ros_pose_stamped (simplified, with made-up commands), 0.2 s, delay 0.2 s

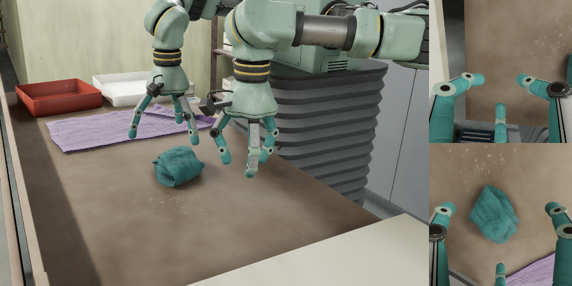R 525 168 115, 0 0 -100, 36 -93 0, 142, tips 0 -82 147, 71 41 146, -71 41 146. L 476 427 135, 0 -1 -100, 64 -77 1, 56, tips 0 36 147, 31 -18 146, -31 -18 146. Base. Camera 838 1010 440, -42 -83 -37, -89 45 2
right_pose: {position: {x: 0.5251, y: 0.1685, z: 0.1146}, orientation: {x: -0.983, y: -0.185, z: 0.001, w: 0.000}}
right_gripper: {position: 0.1421}
right_thumb: {thumb_x: 0.0000, thumb_y: -0.0822, thumb_z: 0.1468}
right_index: {index_x: 0.0708, index_y: 0.0406, index_z: 0.1464}
right_middle: {middle_x: -0.0709, middle_y: 0.0410, middle_z: 0.1463}
left_pose: {position: {x: 0.4755, y: 0.4272, z: 0.1346}, orientation: {x: 0.940, y: 0.342, z: 0.000, w: 0.004}}
left_gripper: {position: 0.0564}
left_thumb: {thumb_x: 0.0000, thumb_y: 0.0361, thumb_z: 0.1467}
left_index: {index_x: 0.0315, index_y: -0.0181, index_z: 0.1463}
left_middle: {middle_x: -0.0314, middle_y: -0.0181, middle_z: 0.1462}
base: {forward: 0.0000, left: 0.0000, turn_left: 0.000}

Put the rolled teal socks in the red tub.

right_pose: {position: {x: 0.5107, y: 0.1619, z: 0.0843}, orientation: {x: -0.989, y: -0.151, z: 0.001, w: 0.000}}
right_thumb: {thumb_x: 0.0000, thumb_y: -0.0828, thumb_z: 0.1468}
right_index: {index_x: 0.0708, index_y: 0.0408, index_z: 0.1467}
right_middle: {middle_x: -0.0708, middle_y: 0.0404, middle_z: 0.1465}
left_pose: {position: {x: 0.4754, y: 0.4276, z: 0.1345}, orientation: {x: 0.940, y: 0.342, z: 0.000, w: 0.004}}
left_gripper: {position: 0.0568}
left_thumb: {thumb_x: 0.0000, thumb_y: 0.0362, thumb_z: 0.1464}
left_index: {index_x: 0.0316, index_y: -0.0181, index_z: 0.1464}
left_middle: {middle_x: -0.0315, middle_y: -0.0182, middle_z: 0.1462}
